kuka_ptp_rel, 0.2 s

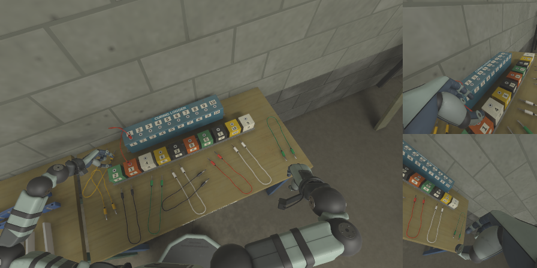R joints 165 -11 -74 100 -76 -35 2, 390 -381 1234, 0 0 -100, 100 0 0, 15, tips 13 20 104, 12 59 106, 5 36 62, -8 34 55. L joints 151 77 45 105 50 -20 -37, 500 314 1072, 3 -58 -81, -100 -5 0, 16, tips 13 -20 104, 13 -59 105, 6 -36 62, -8 -33 55. Torso joints 702. Base. Camera 201 -151 1915, 46 8 -89, 5 -100 -6

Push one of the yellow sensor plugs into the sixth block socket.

R: PTP_REL {A1 -0.03, A2 0.10, A3 0.00, A4 -0.06, A5 0.02, A6 0.01, A7 -0.03}
R: GRIP(15.3)
L: PTP_REL {A1 -0.55, A2 2.42, A3 -2.36, A4 -4.36, A5 0.90, A6 -7.76, A7 -11.38}
L: GRIP(15.4)
